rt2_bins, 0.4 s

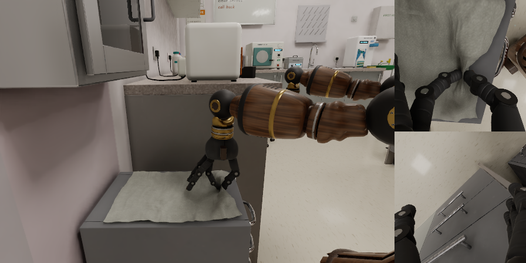R 459 -237 698, 0 0 -100, 0 100 0, 126, tips 0 -75 145, 23 74 147, 0 74 147, -23 74 147. L 463 289 647, 2 1 -100, -76 -65 -2, 0, tips 0 13 145, 23 -89 140, 0 -4 147, -23 -89 140. Camera 140 748 977, 64 -71 -29, -75 -66 -1

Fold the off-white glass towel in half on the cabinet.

0 128 128 128 128 128 128 0 128 128 128 128 128 128 128 128 128 128 128 128 126 126 169 116 132 128 255 128 128 128 128 128 128 128 128 128 128 130 129
